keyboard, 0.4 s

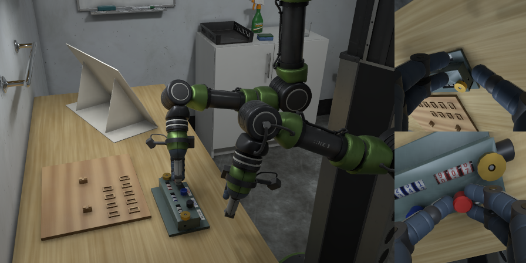R -49 647 939, 0 100 0, -6 0 100, 10, tips 0 -14 145, 12 13 147, -12 13 147. L 82 584 747, -13 91 40, -22 36 -90, 22, tips 0 21 145, 12 -19 146, -12 -19 147. Base. Camera 710, 0 47 88, 100 -1 0

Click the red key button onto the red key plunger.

R> d1 r11 s1 z4 thumb 0 -5 1 index 0 5 0 middle 0 5 0 L> r1 z27 thumb 0 4 0 index 0 -4 0 middle 0 -4 0
